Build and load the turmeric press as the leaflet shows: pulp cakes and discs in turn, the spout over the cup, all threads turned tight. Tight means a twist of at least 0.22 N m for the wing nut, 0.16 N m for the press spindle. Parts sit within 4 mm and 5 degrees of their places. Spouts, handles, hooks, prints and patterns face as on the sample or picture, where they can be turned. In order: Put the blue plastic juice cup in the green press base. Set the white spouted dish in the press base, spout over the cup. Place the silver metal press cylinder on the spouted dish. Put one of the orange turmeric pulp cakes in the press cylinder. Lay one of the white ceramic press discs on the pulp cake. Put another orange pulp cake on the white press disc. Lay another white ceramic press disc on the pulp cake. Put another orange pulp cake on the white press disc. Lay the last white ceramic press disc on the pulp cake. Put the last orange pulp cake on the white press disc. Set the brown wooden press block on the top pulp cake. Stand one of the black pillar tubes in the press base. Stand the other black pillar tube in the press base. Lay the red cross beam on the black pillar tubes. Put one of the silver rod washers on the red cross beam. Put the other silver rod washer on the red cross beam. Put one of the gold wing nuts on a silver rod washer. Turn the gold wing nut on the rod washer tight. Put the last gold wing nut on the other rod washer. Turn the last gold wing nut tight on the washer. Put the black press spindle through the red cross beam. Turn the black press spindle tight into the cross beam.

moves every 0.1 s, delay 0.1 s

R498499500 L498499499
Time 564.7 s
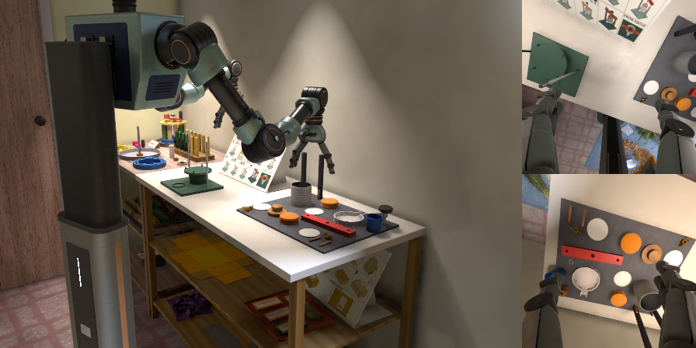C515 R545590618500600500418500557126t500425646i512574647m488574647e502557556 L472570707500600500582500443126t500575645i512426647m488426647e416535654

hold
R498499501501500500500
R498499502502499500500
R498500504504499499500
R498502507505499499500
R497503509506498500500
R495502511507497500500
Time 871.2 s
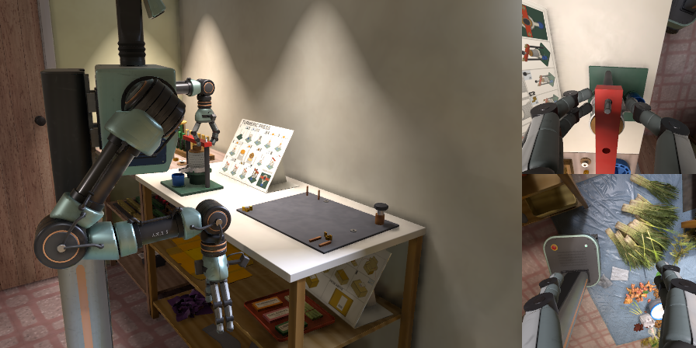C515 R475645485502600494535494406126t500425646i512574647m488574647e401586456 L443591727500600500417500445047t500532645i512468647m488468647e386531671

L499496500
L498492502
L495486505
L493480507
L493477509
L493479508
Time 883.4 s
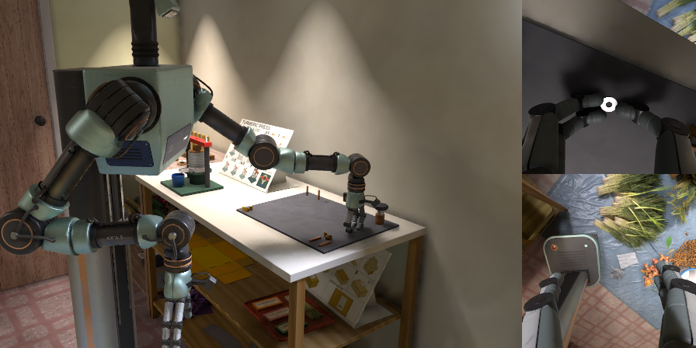C515 R456645467500600494491494401126t500425646i512574647m488574647e377586472 L582644606500600500443500418012t500516629i512485631m488490631e503574602

L499492500t500497499
L499490500t500498499
L499489499
L498491500i500503499
L499494500
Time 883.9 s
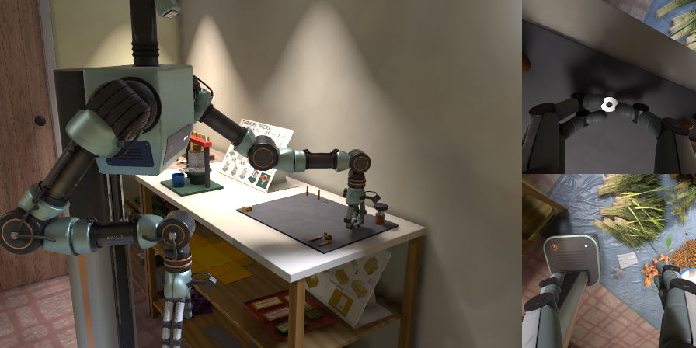C515 R456645467500600494491494401126t500425646i512574647m488574647e377586472 L582640606500600500443500418012t500517630i512486631m488490630e503574602

L499497500
hold
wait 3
L499500500
hold
hold
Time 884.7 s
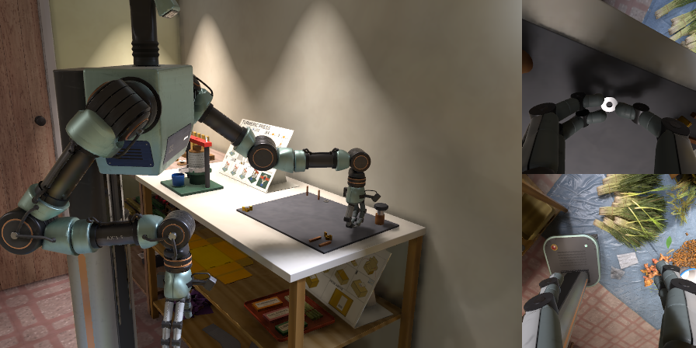C515 R456645467500600494491494401126t500425646i512574647m488574647e377586472 L582639606500600500443500418012t500517630i512486631m488490630e503574603

Li500503498m500500501
hold
L499498500
L497496504
L495494510m500502499
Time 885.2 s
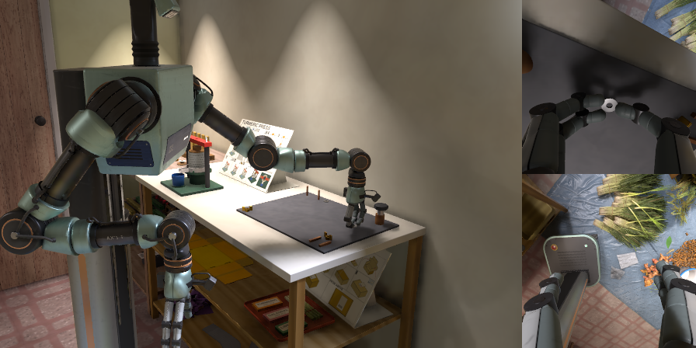C515 R456645467500600494491494401126t500425646i512574647m488574647e377586472 L582639607500600500443500418012t500516630i512487630m488489632e502575603

L490490520
L486485529
L482481537
L481478541
L482479539
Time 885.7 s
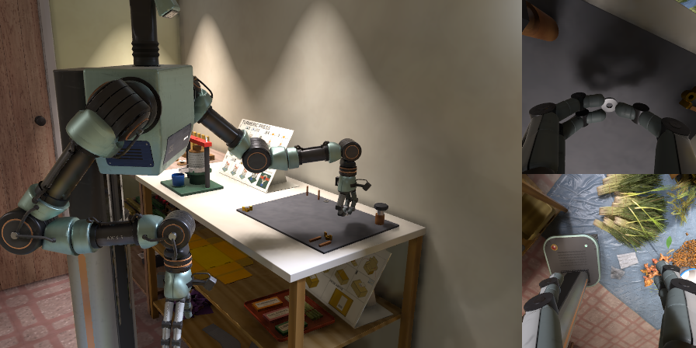C515 R456645467500600494491494401126t500425646i512574647m488574647e377586472 L574631623500600500443500418012t500516630i512487630m488489632e495579615

L485483532
L489487523
L493491513
L497496506
hold
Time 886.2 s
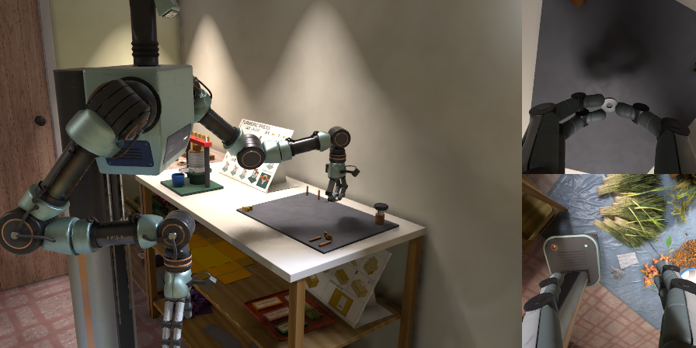C515 R456645467500600494491494401126t500425646i512574647m488574647e377586472 L570625634500600500443500418012t500516630i512487630m488489632e492578624

hold
hold
B500500501
Li500502500m500502498 B499501507
B498504520
L498499500 B497507535
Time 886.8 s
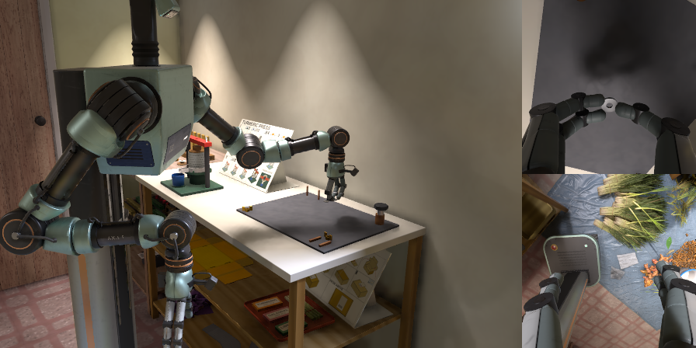C515 R457645467500600494492494400126t500425646i512574647m488574647e377586472 L568625636500600500444500417012t500517630i512487630m488489632e491578625

B496509549
B495510559
B494512566
B493513571
L499498499 B493514575
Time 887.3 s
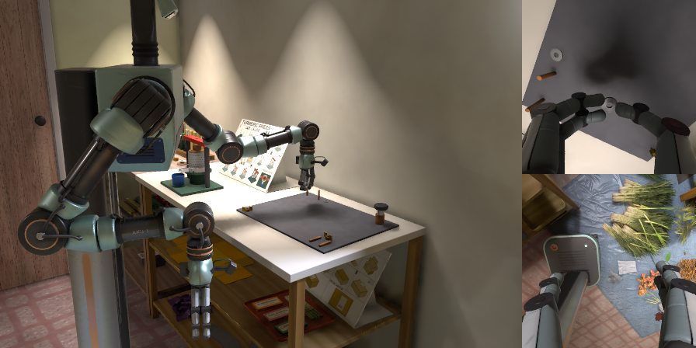C515 R469645485501600494515494401126t500425646i512574647m488574647e391586471 L538626675500600500465500406012t500516630i512487631m488489631e465578646

B493513574
B493512569
B494511562
B495509552
B497507539
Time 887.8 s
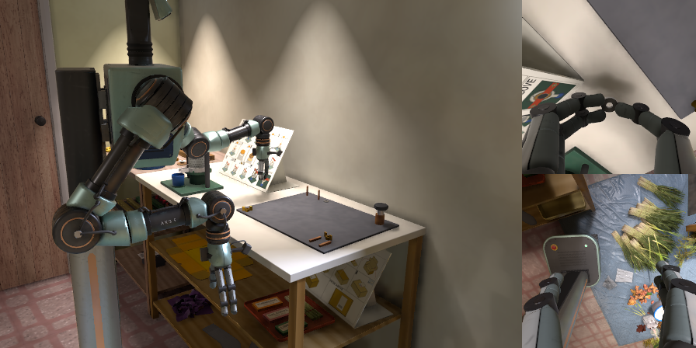C515 R477644506503600494539494408126t500425646i512574647m488574647e404586473 L498625707500600500489500401012t500516630i512487631m488489631e434578661

B498504526
L501498498501500500500
hold
hold
hold
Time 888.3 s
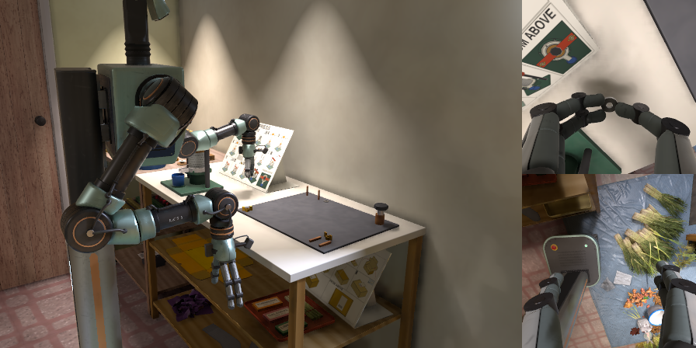C515 R478645509503600494543494410126t500425646i512574647m488574647e407586474 L490625711500600500493500400012t500516630i512487631m488489631e428578663

hold
hold
L496496503
L493492507
L487485514
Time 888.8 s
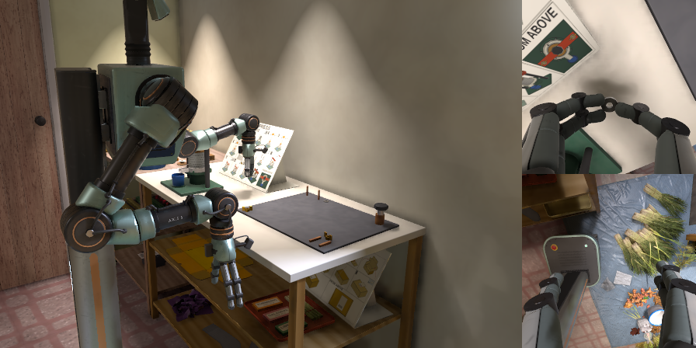C515 R478645509503600495543494410126t500425646i512574647m488574647e407586474 L489624713500600500493500400012t500516630i512487631m488489631e427578664

L480480521
L473474528
L469471531
L466469533
L466469532500501500500
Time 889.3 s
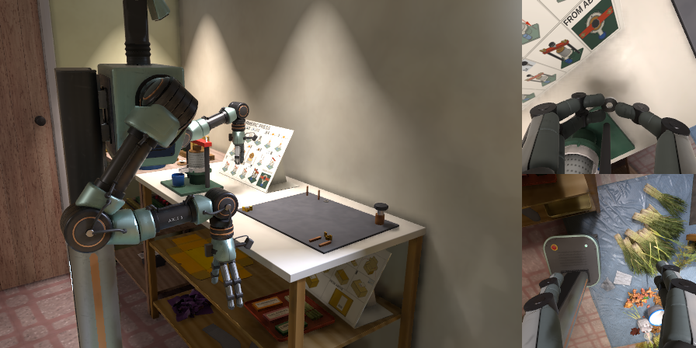C515 R478645509503600495543494410126t500425646i512574647m488574647e407586474 L475611728500600500493500400012t500517630i512487631m488489631e418569674

L466468529
L464468529
L464469528
L463469526
L462468526
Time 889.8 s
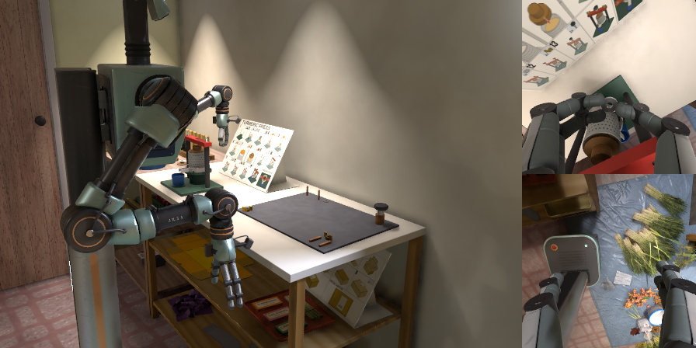C515 R478645509503600494543494410126t500425646i512574647m488574647e407586474 L456595744500600500492500400012t500516630i512487631m488489631e409557683

L461471525
L458475524
L456480523
L453482523
L452484522500501500500t500498499i500502498
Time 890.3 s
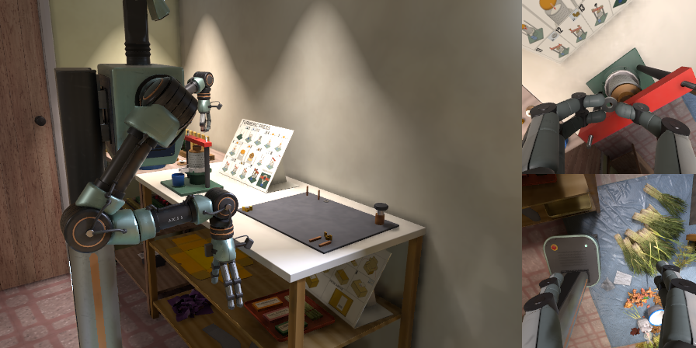C515 R478645509503600494543494410126t500425646i512574647m488574647e407586474 L433583758500600500492500400012t500516630i512487631m488489631e402545688

L457490518
L465497513
L477503508
L490506503
L497505500
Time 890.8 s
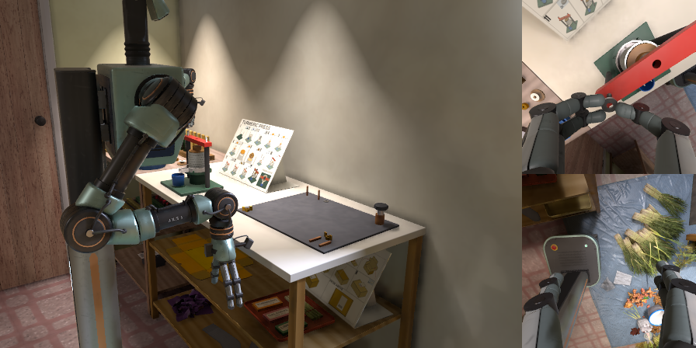C515 R478645509503600495543494410126t500425646i512574647m488574647e407586474 L418582765501600500491500400012t500517630i512487630m488489631e399539689

L499502499
hold
hold
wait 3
L500498497
hold
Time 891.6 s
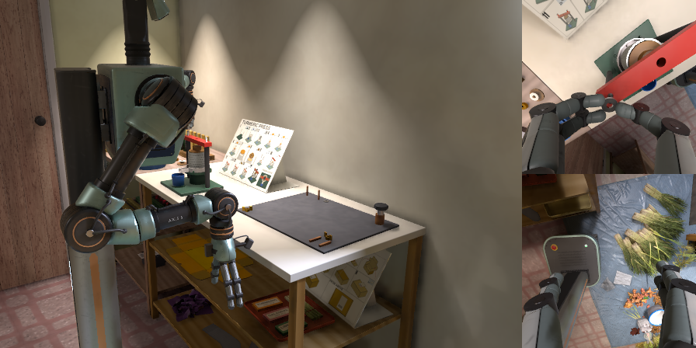C515 R478645509503600494543494410126t500425646i512574647m488574647e407586474 L418583765500600500491500400012t500517630i512487630m488489631e398540689

hold
hold
L500500499
L500502499
L500503498
L499503498
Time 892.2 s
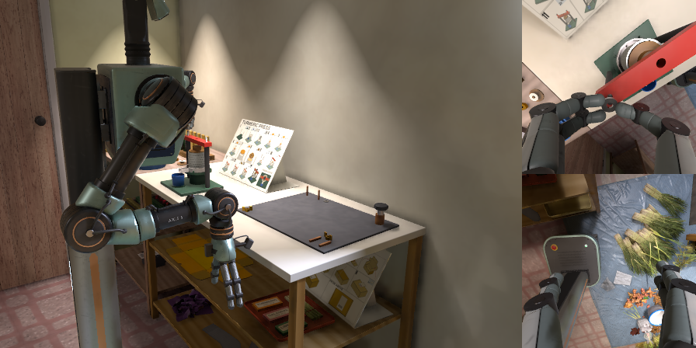C515 R478645509503600494543494410126t500425646i512574647m488574647e407586474 L418584765500600500491500400012t500517630i512487630m488489631e398540689

L499501499
hold
L500499499
L499499499
L499499498
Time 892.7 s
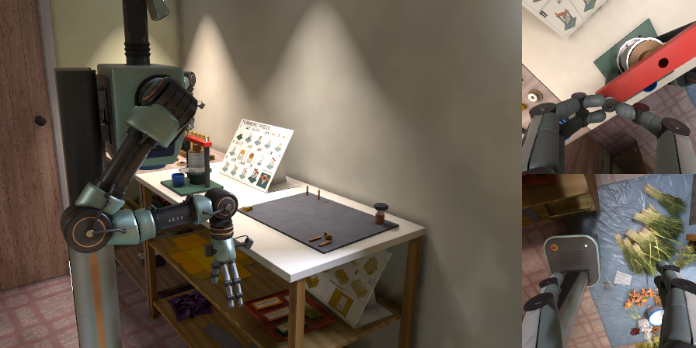C515 R478645509503600495543494410126t500425646i512574647m488574647e407586474 L418585765500600500491500400012t500517630i512487630m488489631e398540689

hold
L499499497
L500499497
L501499498
L501499499
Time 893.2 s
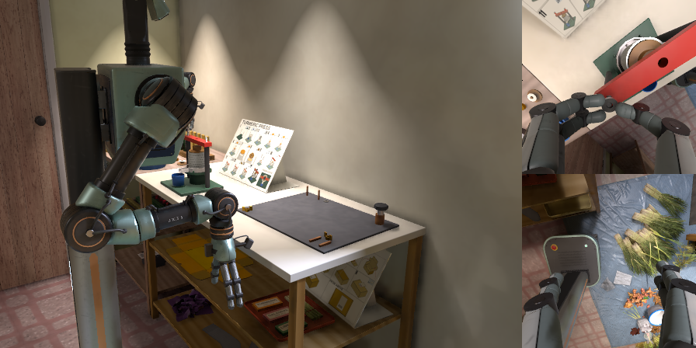C515 R478645509503600494543494410126t500425646i512574647m488574647e407586474 L418585765500600500491500400012t500517630i512487630m488489631e397541689

L501499500
Lt500497499i500502500
L500499499
L499499499t500496498m500502499
L499500499
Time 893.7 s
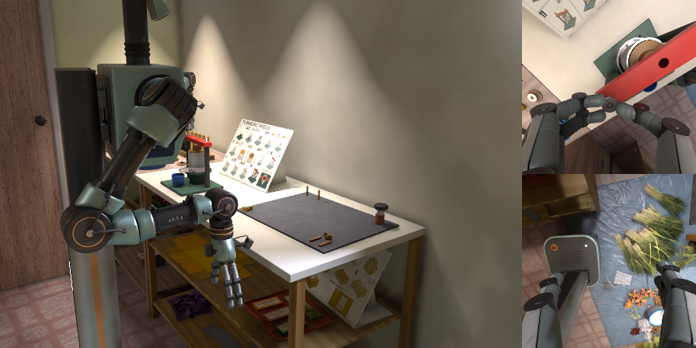C515 R478645509503600494543494410126t500425646i512574647m488574647e407586474 L418586765500600500491500400012t500517630i512487630m488489631e398541689

hold
L500500498
hold
hold
Lt500497498i500501499m500502499
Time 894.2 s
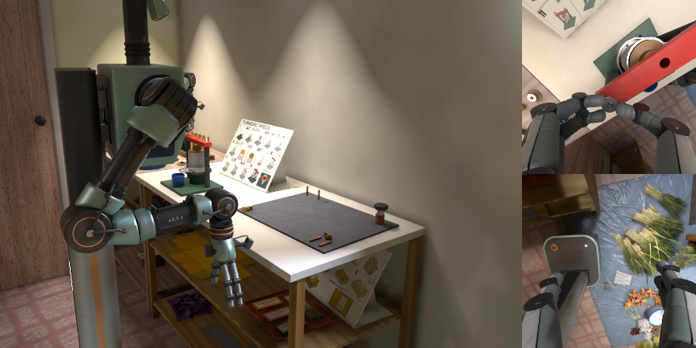C515 R478645509503600494543494410126t500425646i512574647m488574647e407586474 L418586765500600500491500400012t500517630i512487630m488489631e398541689

hold
L500501498
L500504499
L500506499
L500506498
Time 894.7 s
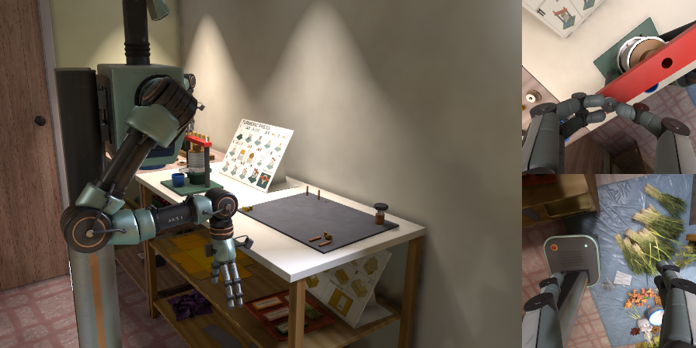C515 R478645509503600495543494410126t500425646i512574647m488574647e407586474 L418588765500600500491500400012t500517630i512487630m488489631e398542689

L500506498
L500505499
L500503499
hold
hold
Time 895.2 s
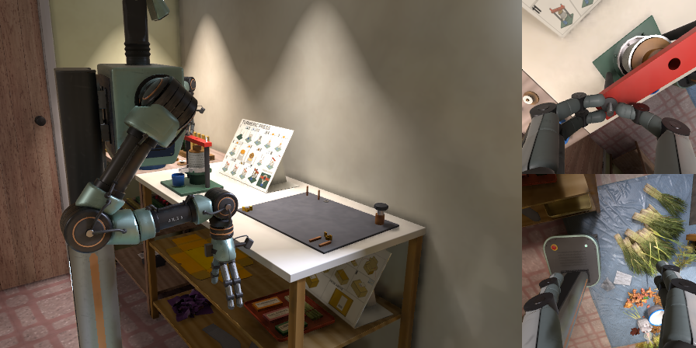C515 R478645509503600495543494410126t500425646i512574647m488574647e407586474 L418591765500600500491500400012t500517630i512487630m488489631e398543689

hold
hold
Lt500498499m500501499
Lt500500501i500501500m500501500
Lt500502500i500498500m500498500
Lt500503500i500497500m500497500
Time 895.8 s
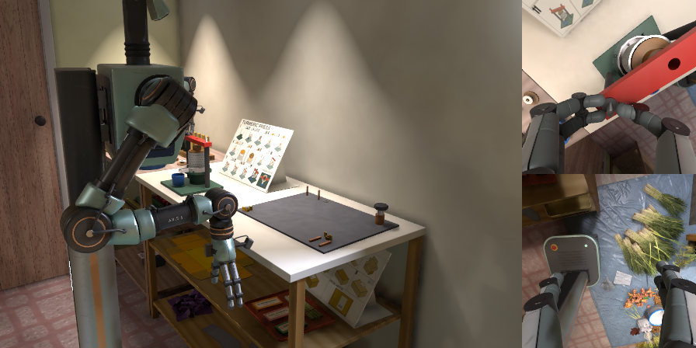C515 R478645509503600494543494410126t500425646i512574647m488574647e407586474 L418591765500600500491500400012t500517630i512487630m488489631e398543688

Lt500505500i500495500m500495500
Li500494500m500492500
L499498498
hold
hold
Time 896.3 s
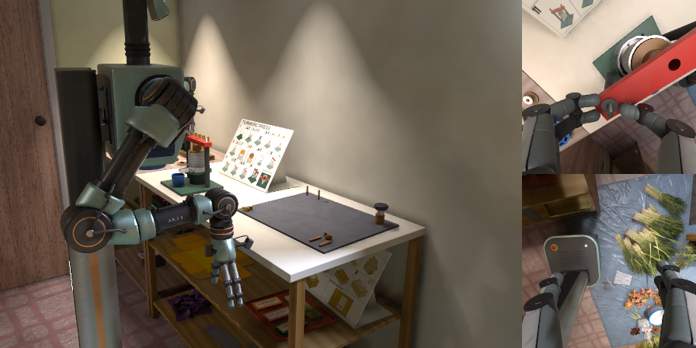C515 R478645509503600494543494410126t500425646i512574647m488574647e407586474 L418591765500600500491500400025t500522630i512480630m488480631e397543688

hold
L499496499t500499500
L499492499
L500485498
L500478498
L499477498
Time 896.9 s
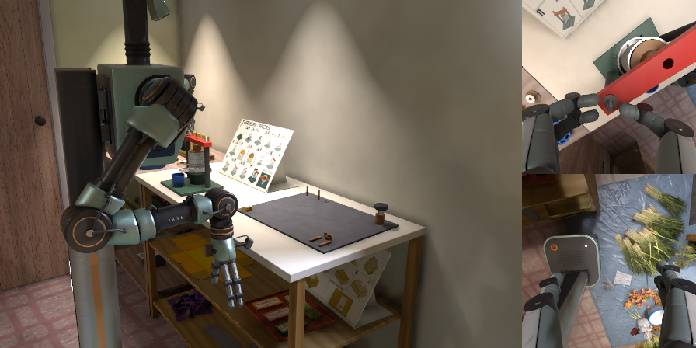C515 R478645509503600494543494410126t500425646i512574647m488574647e407586474 L418585765500600500491500400025t500521630i512480630m488480631e398541689

L499483498
L499489498
hold
hold
hold
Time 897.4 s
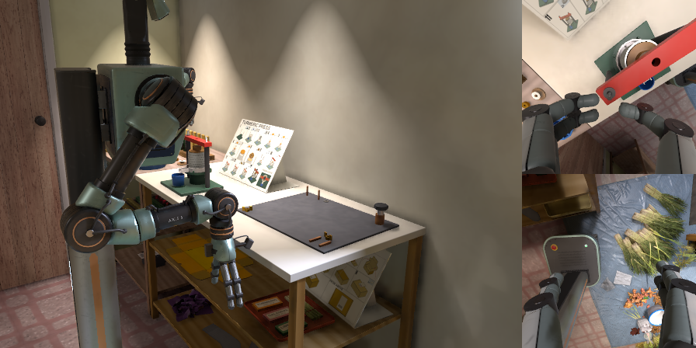C515 R478645509503600494543494410126t500425646i512574647m488574647e407586474 L418581765500600500491500400025t500521630i512480630m488480631e399539689

L498497497t500504500i500496501m500496500
L496495495
L492492492i500497500
L490491490
L491492491
L495494493
